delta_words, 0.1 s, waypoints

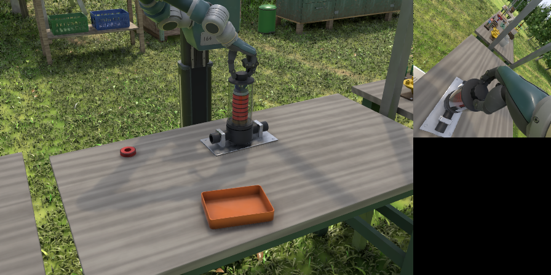R 116 476 1354, 2 100 0, 90 -1 44, 39, tips 16 19 124, 24 73 125, 7 72 125, -10 40 66, -21 39 59. Base. Camera 738, 0 47 88, 100 1 0

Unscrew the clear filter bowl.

R left 1 tipnear 1 ccw 25 close 2t499504500i500498500m500498499r500500500l500500500 B500500500
